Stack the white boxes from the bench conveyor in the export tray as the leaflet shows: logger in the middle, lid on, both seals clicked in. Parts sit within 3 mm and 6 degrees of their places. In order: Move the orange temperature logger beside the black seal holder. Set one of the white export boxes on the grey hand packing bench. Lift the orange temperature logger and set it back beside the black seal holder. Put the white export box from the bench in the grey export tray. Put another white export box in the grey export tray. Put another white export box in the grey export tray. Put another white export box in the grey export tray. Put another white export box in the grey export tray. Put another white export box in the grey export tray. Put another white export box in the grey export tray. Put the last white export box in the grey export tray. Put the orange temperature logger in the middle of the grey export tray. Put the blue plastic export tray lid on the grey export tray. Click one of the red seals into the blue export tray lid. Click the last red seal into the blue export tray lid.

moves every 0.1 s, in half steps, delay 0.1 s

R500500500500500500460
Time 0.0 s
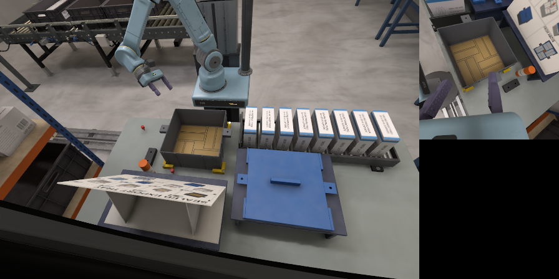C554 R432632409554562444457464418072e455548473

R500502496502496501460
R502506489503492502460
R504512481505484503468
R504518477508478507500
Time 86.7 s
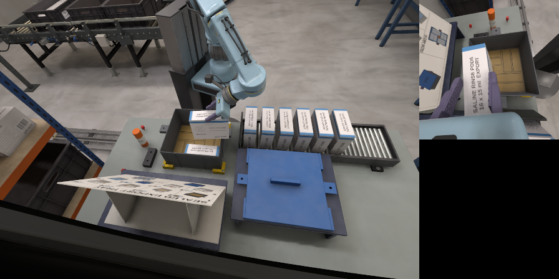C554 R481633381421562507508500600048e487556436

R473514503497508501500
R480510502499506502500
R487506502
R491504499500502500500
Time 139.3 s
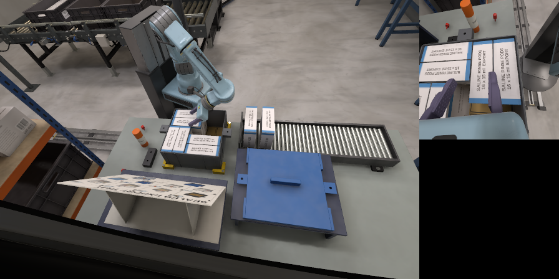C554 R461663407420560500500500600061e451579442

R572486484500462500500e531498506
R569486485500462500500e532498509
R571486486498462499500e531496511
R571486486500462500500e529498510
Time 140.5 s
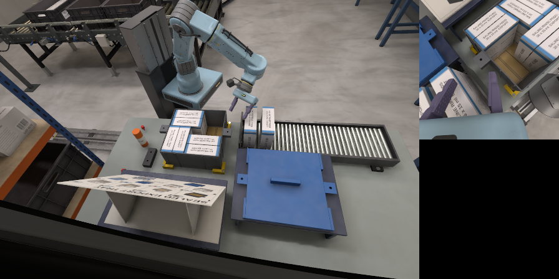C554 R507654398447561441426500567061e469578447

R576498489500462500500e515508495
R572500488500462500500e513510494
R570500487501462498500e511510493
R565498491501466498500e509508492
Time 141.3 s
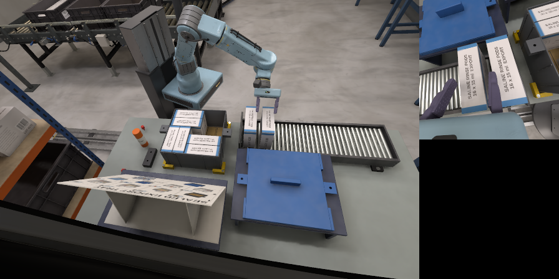C554 R536654394483561423402500521061e474582444

R514500496500494500500
R508500498500496500500
hold
hold
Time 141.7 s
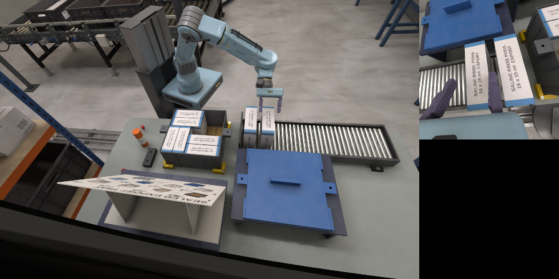C554 R539654393487562422401500517061e475583444

hold
R499508495
R498518487500502500500
R498524480
R499522478
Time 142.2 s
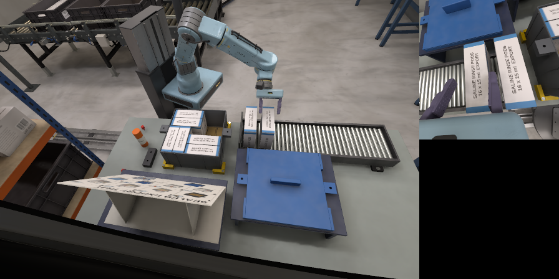C554 R538656392486562422402500517061e475584443

R501516482
R503510488
hold
hold
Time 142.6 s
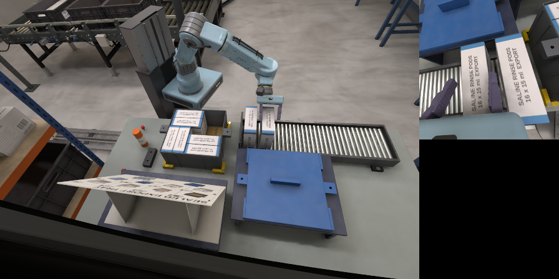C554 R539659388486562422402500518061e476587440

hold
R500500500500500500460
R500500500500500500460
R500500500500500500460
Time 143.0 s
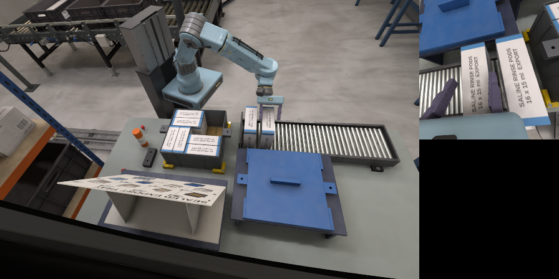C554 R538659388486562422402500518057e476587440

R500500500500500500460
R500500500500500500490
R500500500500500500490
R500492500500500500490
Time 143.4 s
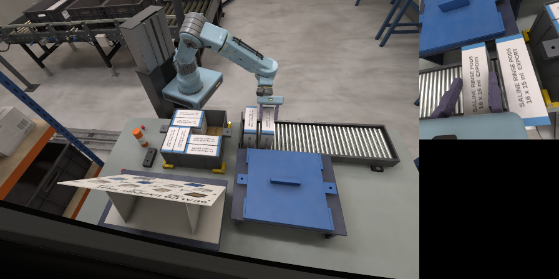C554 R538659388486562422402500518048e476587440

R500478500e491494504
R500456500e486484513
R497436501e483474522
R495418501e479466532
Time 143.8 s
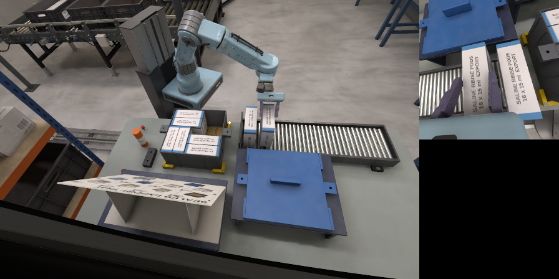C554 R538653388486562423402500518048e475585441

R492404502e476462537
R487404502
R483414502
R470434504
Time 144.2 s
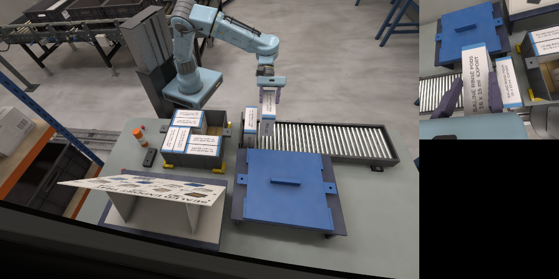C554 R536633388486562423402500518048e469577449

R449460508
R426480512e441468538
R408492516e432466546
R400500516
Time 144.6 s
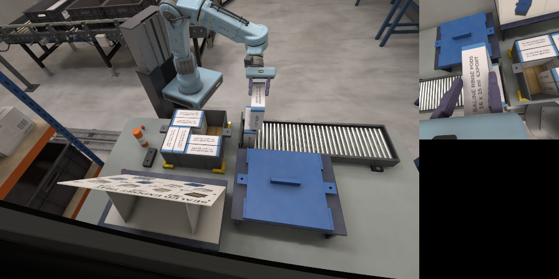C554 R526626390486562422402500517048e460570457

R398506517
R402516517
R409528517500500500500e467478562
R420534514
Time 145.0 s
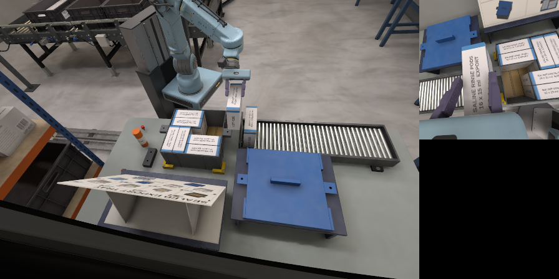C554 R502628394487561422401500517048e448563472

R431532511
R447526511
R460520509
R469514505
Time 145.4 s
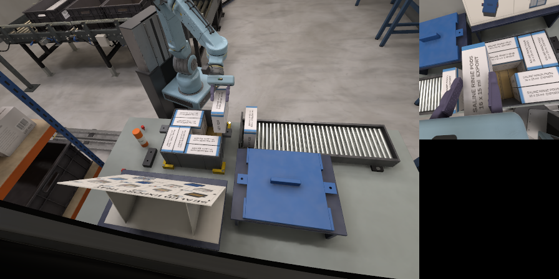C554 R488635396487561422401500517048e445560481

R477510503501500498500
R485508503
R490504501
R493502500
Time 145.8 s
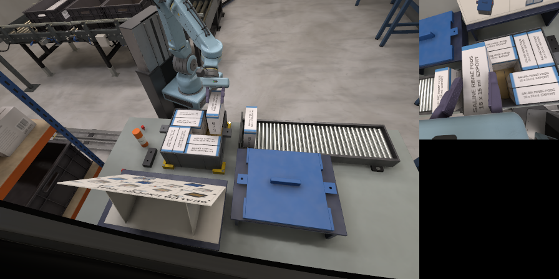C554 R484638397487562422401500517048e445559484

hold
hold
hold
R502502504497500501500
R503506506
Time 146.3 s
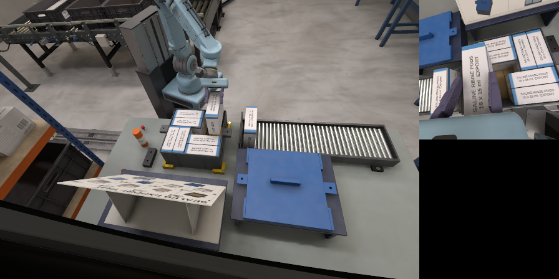C554 R483638397487562422401500517048e445559485

R500518507499500497500
R495532504499500495500
R492552502498500492500e476514447
R490568501499500490500
